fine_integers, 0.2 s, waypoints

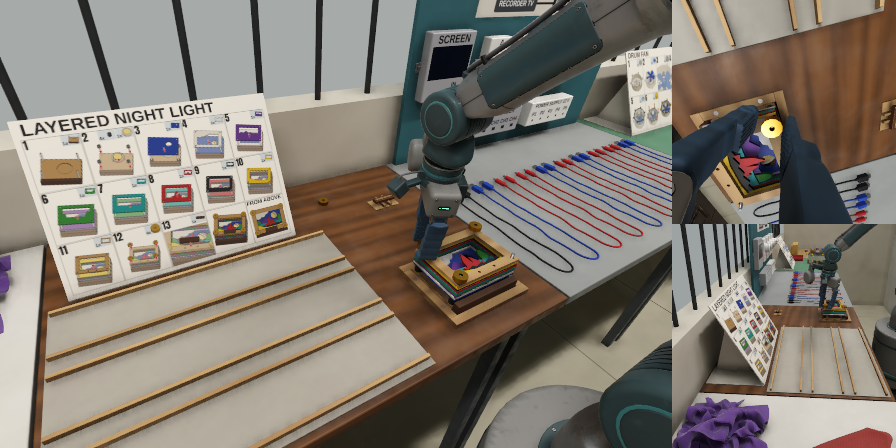R 427 101 84, 13 -5 -99, 96 -24 14, 33. Base. Camera -65 399 503, 78 -21 -59, -22 -97 5
42747,10120,8438,23844,18596,1119,3309,0,0,0

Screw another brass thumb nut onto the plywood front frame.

42715,10820,8422,18695,24089,1617,3309,-15,-12,-1
